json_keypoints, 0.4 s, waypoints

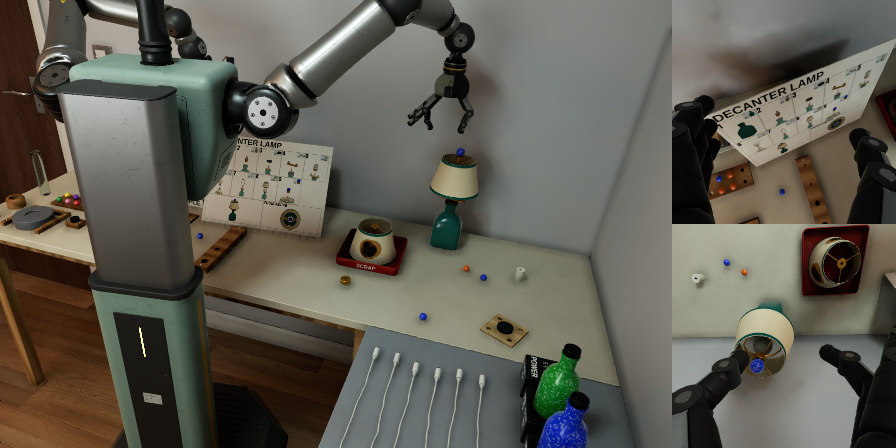R 424 -646 417, 2 0 -100, 11 99 0, 67, tips 0 -43 145, 23 96 135, 0 42 147, -23 102 130. L 513 0 385, 49 -30 -82, -52 -86 0, 126, tips 0 73 145, 23 -71 147, 0 -71 146, -23 -71 147. Base. Camera -948 -519 826, 87 11 -48, 15 -99 5
{"right": {"points": [421.5, -645.4, 536.5, 419.2, -688.8, 416.6, 428.7, -602.8, 416.5], "thumb": [0.0, -42.7, 145.1], "index": [23.0, 96.2, 134.8], "middle": [0.0, 41.5, 146.8], "ring": [-23.0, 102.1, 129.7]}, "left": {"points": [454.6, 35.9, 483.3, 475.6, -62.2, 385.0, 551.3, 62.7, 385.0], "thumb": [0.0, 73.1, 144.5], "index": [23.0, -70.9, 146.5], "middle": [0.0, -71.0, 146.2], "ring": [-23.0, -71.2, 146.9]}, "base": [0.0, 0.0, 0.000]}

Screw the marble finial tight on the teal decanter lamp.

{"right": {"points": [383.0, -610.2, 551.7, 384.0, -659.8, 431.5, 384.1, -559.7, 431.9], "thumb": [0.0, -50.1, 145.0], "index": [23.0, 101.8, 129.5], "middle": [0.0, 48.0, 146.6], "ring": [-23.0, 102.7, 129.1]}, "left": {"points": [455.7, 36.2, 482.7, 476.7, -62.0, 384.4, 552.4, 63.0, 384.4], "thumb": [0.0, 72.8, 144.6], "index": [23.0, -70.6, 146.4], "middle": [0.0, -70.1, 146.3], "ring": [-23.0, -71.8, 146.1]}, "base": [0.0, -0.1, 0.000]}
